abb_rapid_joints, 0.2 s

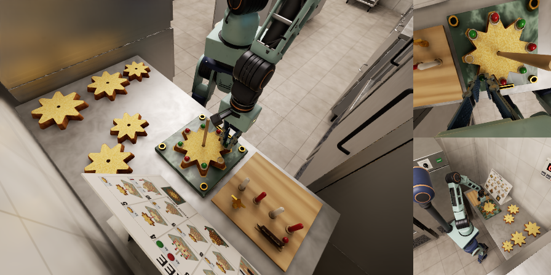R joints -54 38 -41 123 45 35 -5, 409 130 73, 0 0 -100, -26 -97 0, 15. Torso joints 432. Base. Camera 781 153 608, -55 -14 -82, -40 91 11
MoveAbsJ [-53.8,38.0,-41.3,123.0,45.0,35.0,-5.2], vmax, fine, tool0;
g_MoveTo 15.1;
Set_torso [432.1];
Set_base [0.0,0.0,0.0];

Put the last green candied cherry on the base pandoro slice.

g_MoveTo 23.2;
Set_base [-0.1,0.1,0.0];
